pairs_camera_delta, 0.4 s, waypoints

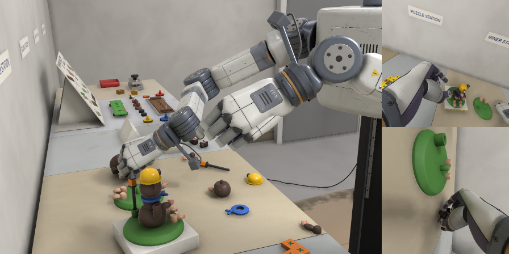R -169 127 1091, -43 51 75, -77 23 -60, 16, tips 15 25 125, 15 69 126, 6 44 75, -10 40 66, -21 39 60. L 32 6 662, -53 47 70, 68 -25 69, 11, tips 15 -28 125, 15 -66 125, 6 -44 74, -10 -40 66, -22 -39 59. Base. Camera 470, -4 -95 -31

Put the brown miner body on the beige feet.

R: position x=+0 y=+6 z=+2 rotation rx=-0.1 ry=-0.1 rz=+0.0 grip=-2 thumb thumb_x=+0 thumb_y=+4 thumb_z=+0 index index_x=+0 index_y=-3 index_z=+0 middle middle_x=+0 middle_y=+0 middle_z=+0 ring ring_x=+0 ring_y=+0 ring_z=+1 little little_x=-1 little_y=+0 little_z=+0 | L: position x=+0 y=+1 z=+1 rotation rx=-0.3 ry=-0.2 rz=-0.3 grip=-1 thumb thumb_x=+0 thumb_y=+0 thumb_z=+0 index index_x=+0 index_y=-1 index_z=+0 middle middle_x=+0 middle_y=+0 middle_z=+0 ring ring_x=+0 ring_y=+0 ring_z=-1 little little_x=+0 little_y=+0 little_z=+0 | base forward=+0 left=+0 turn_left=+0.0
